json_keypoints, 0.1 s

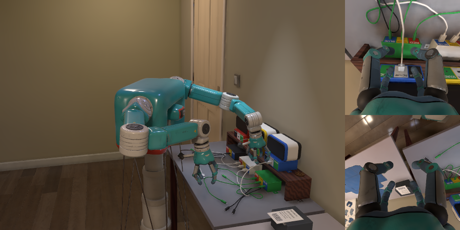R 348 -332 215, 16 2 -99, 62 78 12, 55, tips 0 -34 123, 34 0 123, 0 34 123, -34 0 123. L 533 76 151, 17 11 -98, -97 20 -14, 55, tips 0 31 124, 31 0 123, 0 -37 123, -38 0 124. Base. Camera 570 -1514 816, -28 92 -27, 96 29 -1
{"right": {"points": [329.2, -334.8, 333.3, 325.1, -361.3, 210.5, 371.6, -302.8, 219.3], "thumb": [0.0, -34.1, 123.0], "index": [34.0, 0.0, 122.8], "middle": [0.0, 34.4, 123.5], "ring": [-34.1, 0.0, 122.7]}, "left": {"points": [512.3, 62.7, 268.8, 496.5, 84.0, 146.0, 568.9, 68.6, 156.7], "thumb": [0.0, 31.0, 123.6], "index": [30.7, 0.0, 123.0], "middle": [0.0, -37.2, 123.5], "ring": [-38.2, 0.0, 123.6]}, "base": [0.0, 0.0, 0.000]}

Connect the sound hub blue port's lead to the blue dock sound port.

{"right": {"points": [329.0, -334.8, 333.5, 325.0, -361.4, 210.6, 371.4, -302.9, 219.5], "thumb": [0.0, -35.0, 122.9], "index": [33.7, 0.0, 122.7], "middle": [0.0, 34.7, 123.4], "ring": [-34.4, 0.0, 122.7]}, "left": {"points": [482.8, 43.7, 269.0, 465.1, 56.0, 146.0, 533.4, 58.2, 155.8], "thumb": [0.0, 31.0, 123.7], "index": [30.7, 0.0, 123.8], "middle": [0.0, -31.2, 122.5], "ring": [-31.5, 0.0, 122.7]}}
